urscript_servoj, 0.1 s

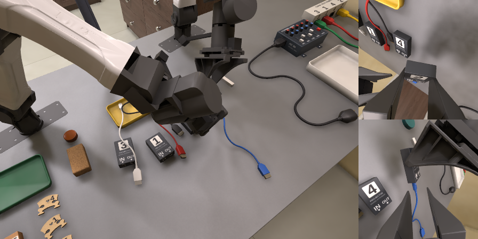R joints 32 26 96 22 50 62, 382 66 111, 5 79 -61, 25 58 77, 32. L joints 21 -11 132 21 74 22, 339 127 79, 45 -47 -76, 18 88 -44, 44. Camera 617 -242 535, -43 40 -81, 69 73 0
servoj([0.5600, 0.4480, 1.6683, 0.3757, 0.8774, 1.0785]) # right
rq_move(148) # right
servoj([0.3614, -0.1861, 2.3049, 0.3649, 1.2887, 0.3884]) # left
rq_move(104) # left

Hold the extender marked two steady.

servoj([0.5320, 0.5399, 1.5625, 0.3796, 0.8225, 1.1230]) # right
servoj([0.2816, -0.1420, 2.2580, 0.3922, 1.1615, 0.4106]) # left
rq_move(138) # left
